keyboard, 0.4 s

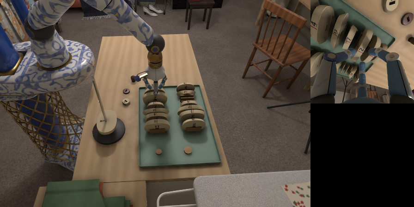R -3 690 700, 0 100 4, -6 -4 100, 38, tips 0 -27 147, 23 13 146, -23 14 147. Base. Camera 803, 0 75 66, 100 0 0

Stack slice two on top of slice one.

> f21
